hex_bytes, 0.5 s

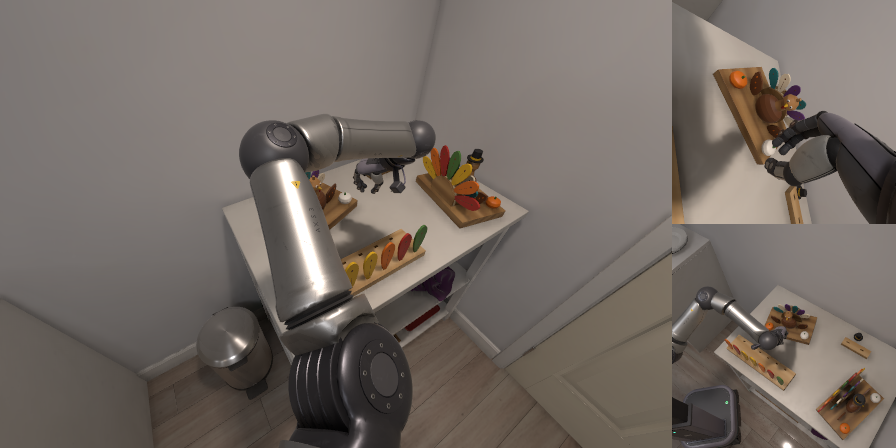R 84 418 547, 11 97 21, -88 0 47, 14, tips 13 26 103, 20 53 105, 5 53 104, -9 34 54. Base. Head -78 45. Camera 1455, 0 71 71, 100 0 0

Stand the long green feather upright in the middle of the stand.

7CB2D18719137D1C40C4A7F67D98117FE81880580681E812800800816800800800800800
